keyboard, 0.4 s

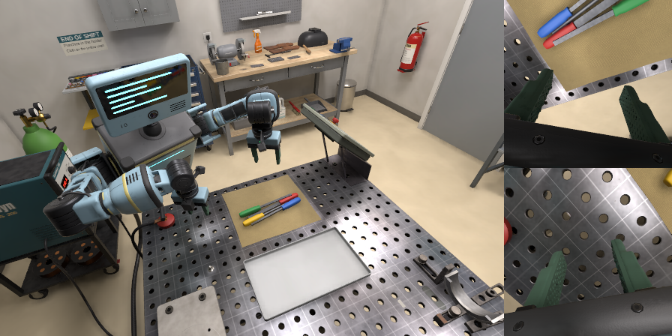R -240 664 597, 2 98 19, 99 1 -15, 50. L 13 574 753, 8 99 10, -95 5 30, 74. Base. Camera 807, -5 63 78, 100 8 0

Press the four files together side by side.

R> d90 f20 w42 e29 l1 z43 L> d56 f70 s6 i3 e22 l1
